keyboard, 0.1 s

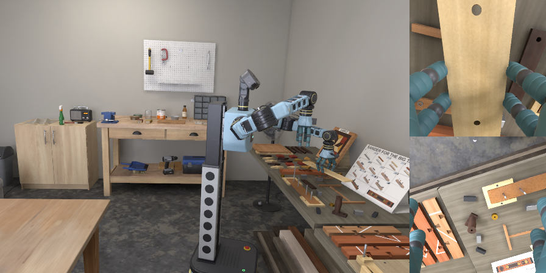R 504 309 1390, 0 100 0, 23 0 97, 112, tips 19 -66 131, 19 66 131, -19 66 131, -19 -66 131. L 784 555 1709, 0 100 0, -95 0 -30, 51, tips 19 33 131, 19 -35 131, -19 -34 131, -19 33 131. Base. Camera 660, 1 21 98, 100 -4 0

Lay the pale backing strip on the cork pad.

L> a10 r7 s19 e2 x15
